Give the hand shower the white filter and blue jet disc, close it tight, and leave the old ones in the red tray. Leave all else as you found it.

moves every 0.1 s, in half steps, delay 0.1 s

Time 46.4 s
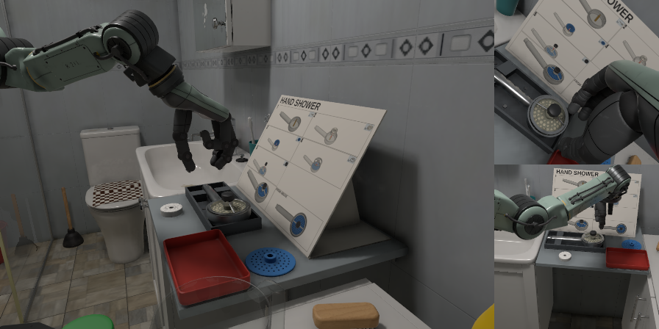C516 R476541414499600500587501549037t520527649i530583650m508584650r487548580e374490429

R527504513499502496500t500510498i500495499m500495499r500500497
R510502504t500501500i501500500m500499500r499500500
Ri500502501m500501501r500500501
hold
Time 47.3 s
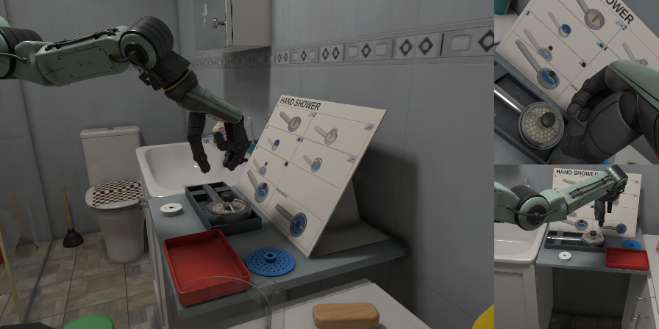C516 R481542416500600499588500548033t520530649i530582650m508583650r487548580e377486430

R500498506 B500500495
R502500510500498500500 B500500494
R503500512 B500500493
R502500516502498499500 B500500492
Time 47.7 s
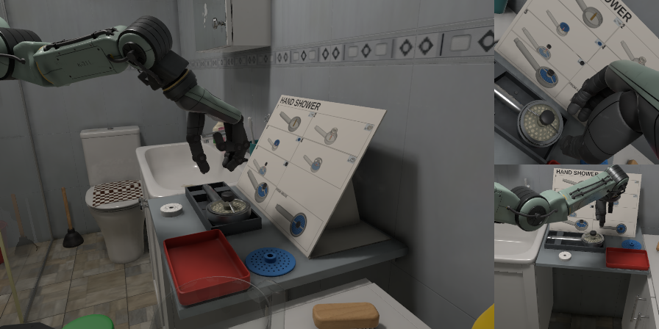C516 R481542414500600499588500547033t520530649i530582650m508583650r487548580e377486429

R501500519503496501500 B500500490
R502500521 B500500489
R505498524500498500500 B500500489
R506500530500496500500 B500500488
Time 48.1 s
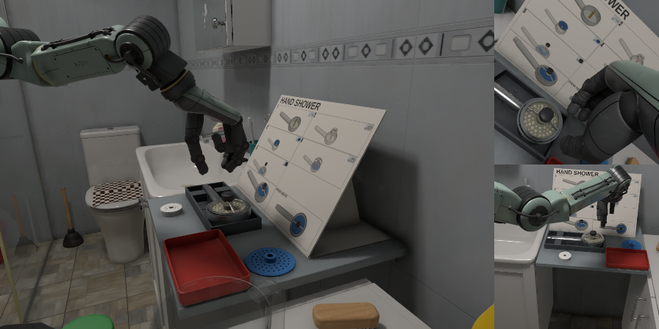C516 R481542413500600500589500546033t520530649i530582650m508583650r487548580e377486428

R507500534500494500500 B500500487
R505500535500494500500 B500500486
R505500535500496500500 B500500485
R507500538500496500500 B500500483
